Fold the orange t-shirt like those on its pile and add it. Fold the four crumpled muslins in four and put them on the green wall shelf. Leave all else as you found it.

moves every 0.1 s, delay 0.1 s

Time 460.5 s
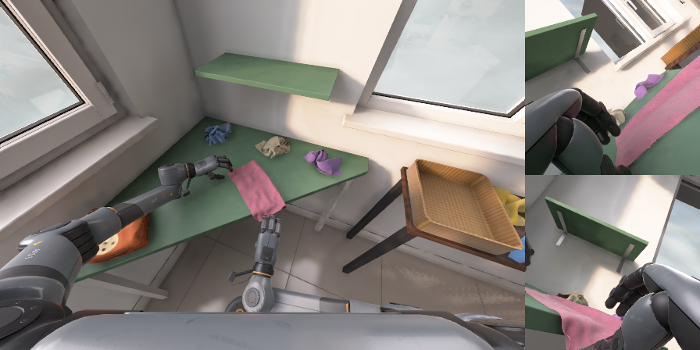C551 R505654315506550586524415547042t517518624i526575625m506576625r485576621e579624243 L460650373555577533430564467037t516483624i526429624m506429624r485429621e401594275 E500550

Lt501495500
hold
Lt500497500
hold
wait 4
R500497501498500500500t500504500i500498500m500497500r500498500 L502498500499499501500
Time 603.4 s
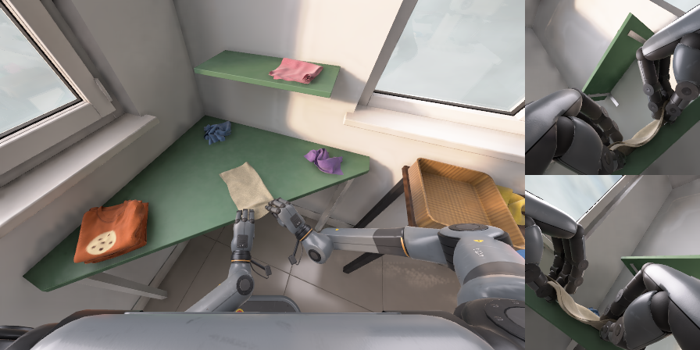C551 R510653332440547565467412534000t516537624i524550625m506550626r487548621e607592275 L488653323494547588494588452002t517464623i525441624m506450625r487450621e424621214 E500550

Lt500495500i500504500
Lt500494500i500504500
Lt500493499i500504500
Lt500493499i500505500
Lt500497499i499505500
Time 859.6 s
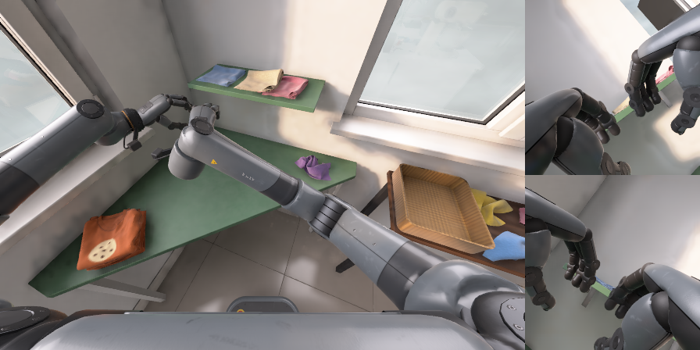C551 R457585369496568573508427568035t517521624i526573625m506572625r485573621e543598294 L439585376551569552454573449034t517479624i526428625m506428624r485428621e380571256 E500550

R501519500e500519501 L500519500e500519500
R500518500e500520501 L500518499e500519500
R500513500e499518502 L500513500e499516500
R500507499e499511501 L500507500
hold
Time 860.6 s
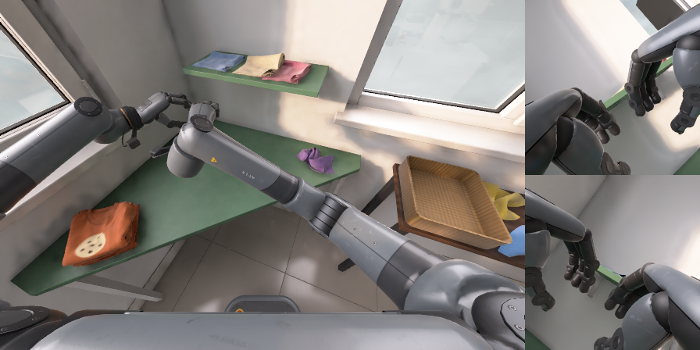C551 R457583369496568574508427568035t517521624i526573625m506572625r485573621e543596294 L439583376551569552454573449034t517479624i526428625m506428624r485428621e379569256 E500550

R512501499502500499500t501510498i500495499m500497499 L498500495498499500500
R521502498504499498500t500503500i500497500m500497500 L497501492497499500500
R530504498506499498500t500507498i500496499m500497499 L496502489495499500500
R537506498507498498500t499497501i500501501m500500501 L494503487493498499500
R542507497507498498500t500502500i500499500m500499500 L493503485492498499500
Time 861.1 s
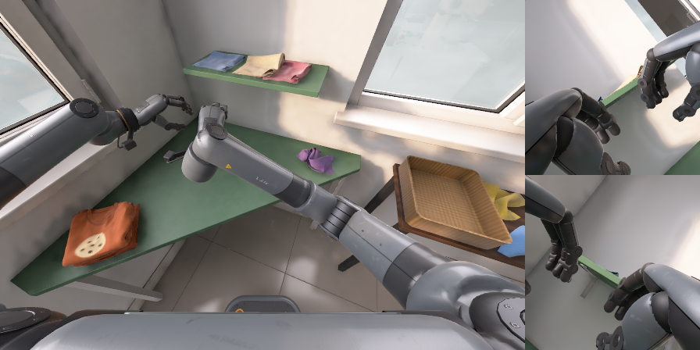C551 R468584369497562578505422562024t517528623i525568624m506569624r485569621e557601293 L438584372551572548455570444034t517479624i526428625m506428624r485428621e377563251 E500550

R544508497507498498500t501508498i500495499m500497499 L493504484492498498500
R544509497506498498500t500499501i500499500m500499500 L493504484492498497500
R544510497506499498500e547502485 L492504484491498497500
R543511497506499498500 L492505485491499497500e497492487
R543512498505498499500 L492506485491499496500e498495488
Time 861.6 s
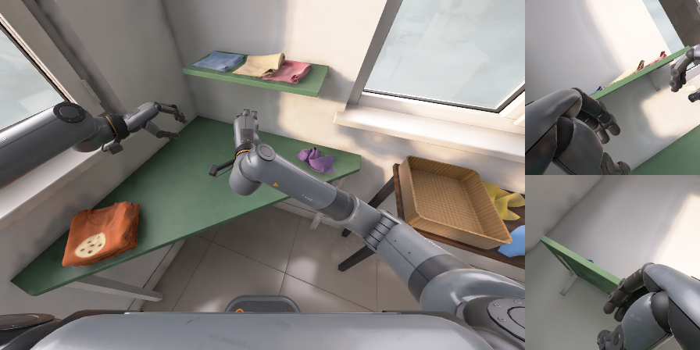C551 R492588368496552585500415552024t517527624i525568625m506568625r485569621e582603285 L434586363552576539460562432034t517479624i526428625m506428624r485428621e375556244 E500550

R543512498504498499500t500499500 L492506485491498496500e499496487
R542512497503498499500 L493506485491498496500e499501487
R542512497502498499500 L493506485491499495500e499504488
R542513498501498499500 L493507486491499494500e499506488
R543514498500497499500 L492508486491498494500e500504489
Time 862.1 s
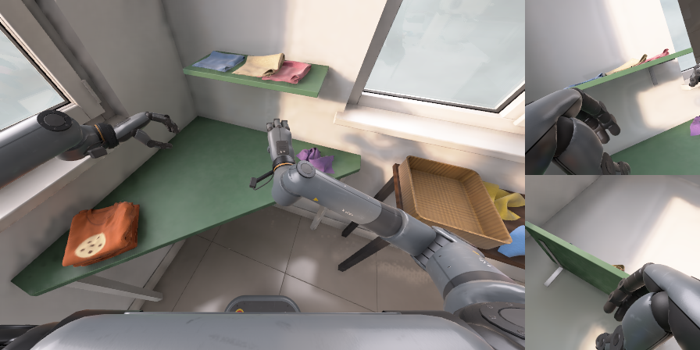C551 R515595367493547588496412547026t517525624i525568625m506568625r485569621e604598272 L430589355558577528468553421034t517479624i526428625m506428624r485428621e375557237 E500550

R545515497500497500500 L492509486490497493500e500504488
R546517496500496500500 L492509486490497491500e500506488
R545518496499496500500 L492510485490497490500e501513487
R545519497498496499500 L492512485490496489500e501514484
R544520497498495499500 L492512486490496489500e502515485
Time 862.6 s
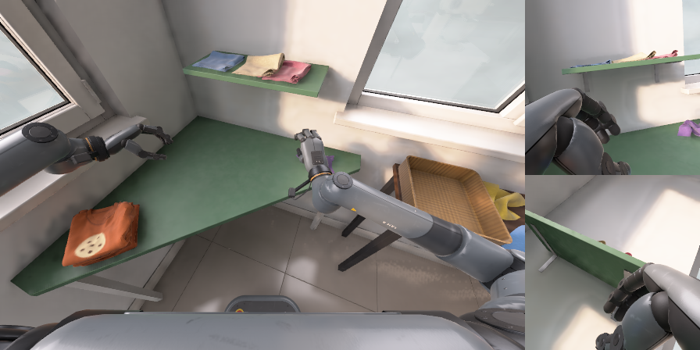C551 R539603366487548587492412547026t517525624i525568625m506568625r485569621e621587256 L426594347569570518480542411034t517479624i526428625m506428624r485428621e375562230 E500550

R543522497497495500500 L493511487490496488500e503518485
R541522498497495500500 L493511487490495487500e504518485
R539523498497495500500 L494512486490495487500e504513486
R536524498497495500500 L494511487491496488500e504512486
R532524499497495500500 L495510487492496488500e506517484
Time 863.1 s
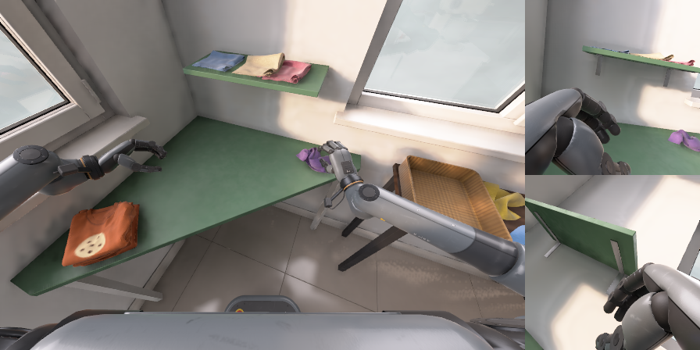C551 R562615364479552583486415550026t517525624i525568625m506568625r485569621e627579244 L423600339582555513497527404034t517479624i526428625m506428624r485428621e377570222 E500550

R528524501497496500500 L496510488493495487500e508520484
R525525503496496500500 L497509488494495487500e509519484
R522527505495496499500 L497509488494495487500e511521483
R521528507495496498500 L497508489494494487500e511519483
R519528509494496497500 L497508489495493486500e511515482
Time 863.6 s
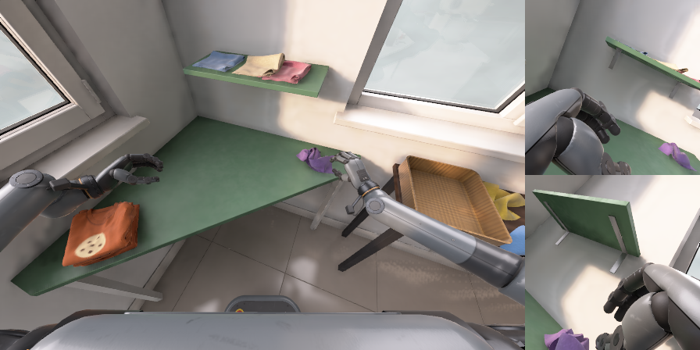C551 R575629366472558576481419555026t517525624i525568625m506568625r485569621e626582242 L421604332592536516511514402034t517479624i526428625m506428624r485428621e383581212 E500550

R517530511493496497500 L497508489496492485500e513516481
R514528512493497497500 L498507490496493486500e516520482
R511526511493498498500 L499506491496494487500e516518484
R508520509495498498500 L500504494497495490500
R506516507496498498500 L500504495498496493500
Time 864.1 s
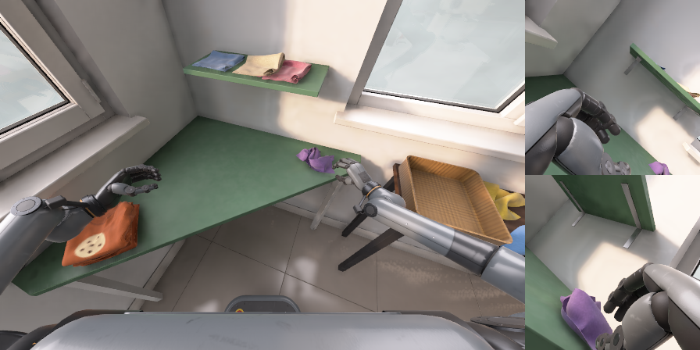C551 R583645371471569567473427563026t517525624i525568625m506568625r485569621e623584251 L420607327596513526526502404034t517479624i526428625m506428624r485428621e390589204 E500550

R503509504 L500502497499497496500
hold
L500500500
hold
hold
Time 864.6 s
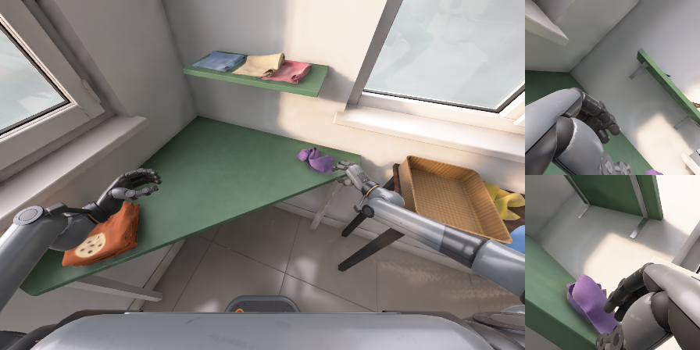C551 R584648372471571564471429564026t517525624i525568625m506568625r485569621e623584253 L420607327595509530530500405034t517479624i526428625m506428624r485428621e391589202 E500550

hold
R501499497t500497500i500503500m500503500r500503500
R502498494499500500500t500491500i501509500m500509500r499508500
R502498494499500499500t500486500i501514500m500514500r499513500
R501499496499500499500t500483500i502516500m500515500r499515500
R500499499499500499500t500482500i502517500m500517500r498517500
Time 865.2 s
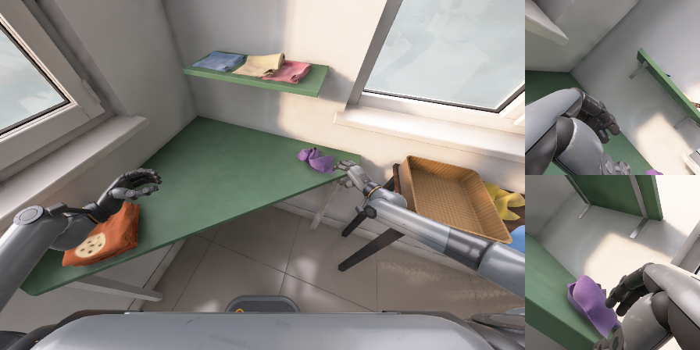C551 R585647370472572564470430565053t517513624i527581625m506581625r484581621e624583251 L420607327595509530530500405034t517479624i526428625m506428624r485428621e391589202 E500550

R499499500498501499500t500483500i501515500m500516500r499516500
Ri501511500
R499500500498500500500
R499501500498500499500
R499500501498501499500
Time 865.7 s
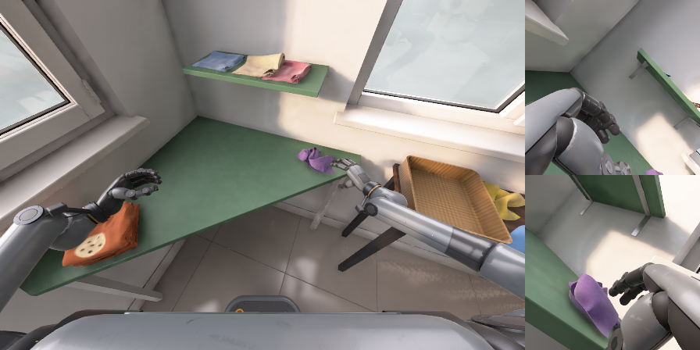C551 R584647370473574561470433568086t516495624i528598625m506597625r483597621e624583250 L420607327595509530530500405034t517479624i526428625m506428624r485428621e391589202 E500550

R499501500498501499500
R499500501498501499500r500501500
R499501502498501499500
R499501502498500499500e499501501
R499501503497500499500e500498504
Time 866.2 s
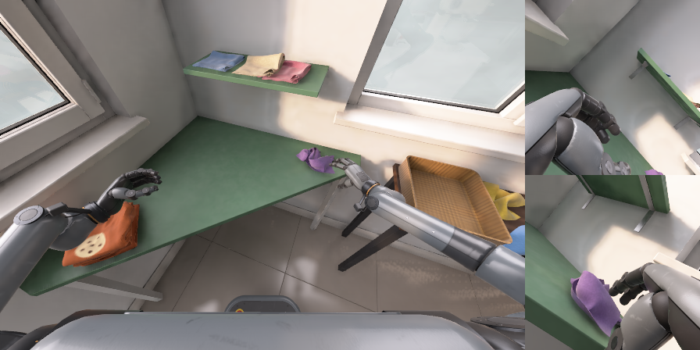C551 R584648371475577559470436571086t516495624i528598625m506597625r483598621e623585249 L420607327595509530530500405034t517479624i526428625m506428624r485428621e391589202 E500550

R498502504497500499500e500498506
R497502504498500499500
R498503503498501499500
R499503503498501499500
R500503503498500499500
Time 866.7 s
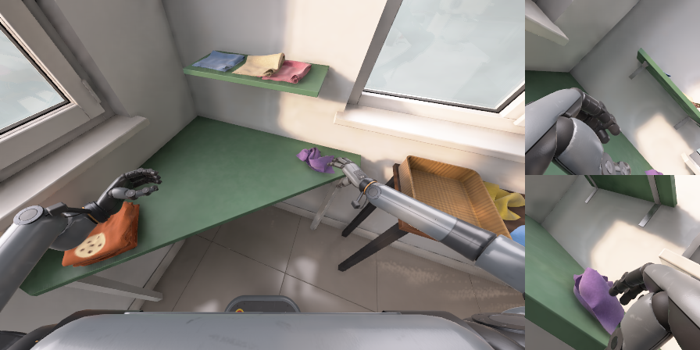C551 R583649373478580556470440574086t516495624i528598625m506597625r483598621e624582254 L420607327595509530530500405034t517479624i526428625m506428624r485428621e391589202 E500550

R500504503
R499504503499500500500
R499504502
R499505501
R499508501
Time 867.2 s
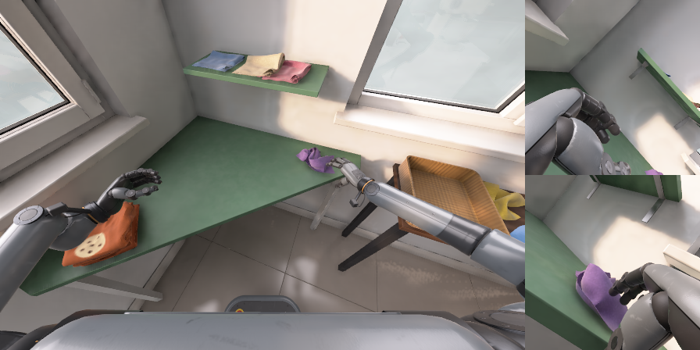C551 R582652374478581555470441575086t516495624i528598625m506597625r483598621e622583255 L420607327595509530530500405034t517479624i526428625m506428624r485428621e391589202 E500550

R500509502
R500510502
R500510501e495510500
R500506500e498503502
Re500499501
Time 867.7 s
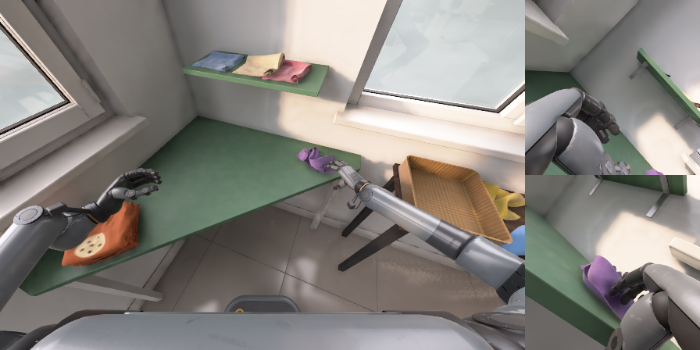C551 R582656375478581554469441575086t516495624i528598625m506597625r483598621e620589255 L420607327595509530530500405034t517479624i526428625m506428624r485428621e391589202 E500550

hold
hold
hold
R500501500
R500503500
R500504500
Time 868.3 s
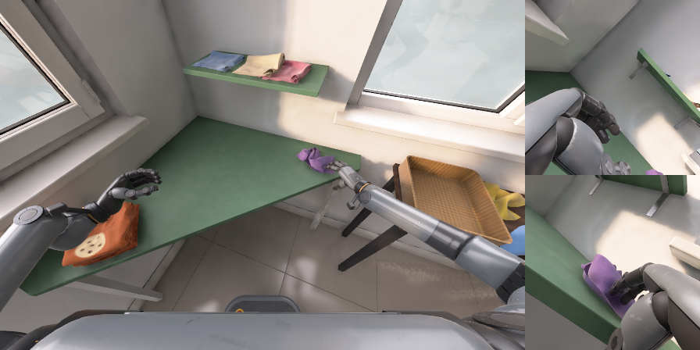C551 R582657375478581554470441575086t516495624i528598625m506597625r483598621e620589255 L420607327595509530530500405034t517479624i526428625m506428624r485428621e391589202 E500550

R500504500
R500505500
R500505500
R501504500
R501504500
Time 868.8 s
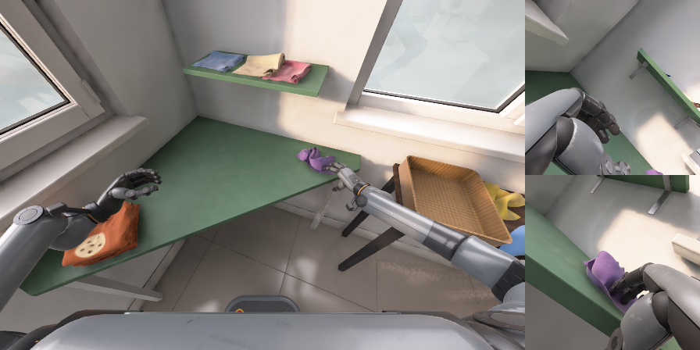C551 R582659375478581554470441575086t516495624i528598625m506597625r483598621e619590256 L420607327595509530530500405034t517479624i526428625m506428624r485428621e391589202 E500550

R501504500
R500506500i500499500
R500500500
hold
hold
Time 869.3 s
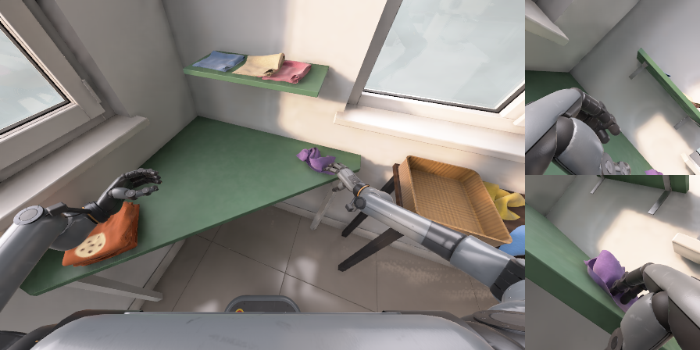C551 R582660375477581555470441575086t516495624i528598625m506598625r483598621e619590256 L420607327595509530530500405034t517479624i526428625m506428624r485428621e391589202 E500550

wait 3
R500500500
R500500499i500499500
R499501498
R499501497m500499500
R498501496
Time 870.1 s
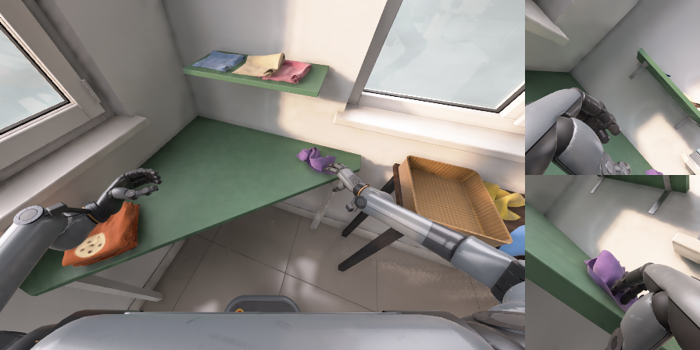C551 R582660374478581555470441575086t516495624i528598625m506598625r483598621e619590255 L420607327595509530530500405034t517479624i526428625m506428624r485428621e391589202 E500550

R498501495i500499500
R497501495
R497501495
R497501495m500498500
R497500495
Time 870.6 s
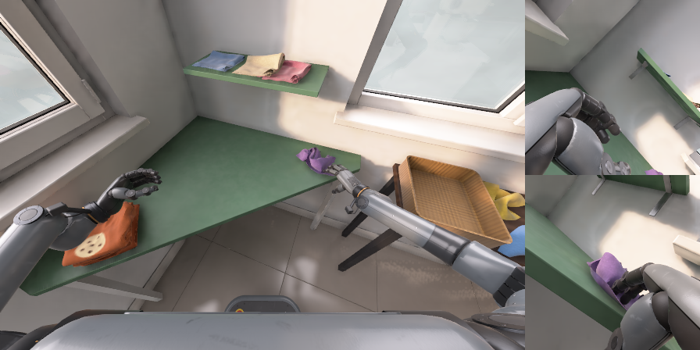C551 R581660372478581555470441575086t516495624i528598624m506598625r483598621e619591252 L420607327595509530530500405034t517479624i526428625m506428624r485428621e391589202 E500550

R498500495
R498501495
R498501495i500498500
R498501494
R497501494i500498501
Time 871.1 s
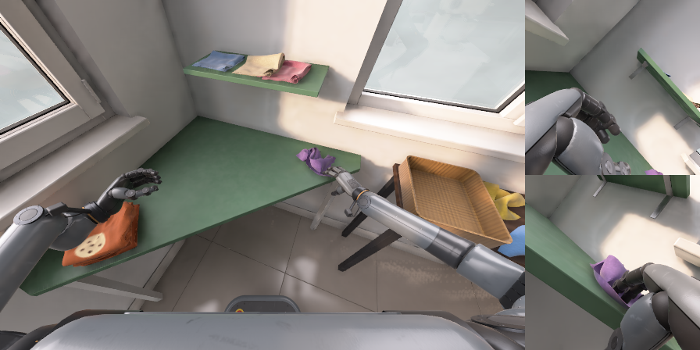C551 R580660369478581555470441575086t516495624i528597624m506598624r483598621e620590251 L420607327595509530530500405034t517479624i526428625m506428624r485428621e391589202 E500550

R497501495
R497501495
R498501495
R497501495
R497501495
